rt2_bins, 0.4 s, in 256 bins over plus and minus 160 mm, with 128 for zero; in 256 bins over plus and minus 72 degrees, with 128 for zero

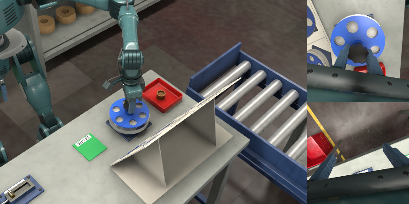R 394 -134 170, 0 0 -100, 0 100 0, 110. L 571 285 100, 0 0 -100, -96 27 0, 38. Base. Camera 1363 -247 1151, -53 43 -73, 56 83 7

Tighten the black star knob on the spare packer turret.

0 128 128 128 128 128 128 0 128 127 128 128 128 128 131 128 128 128
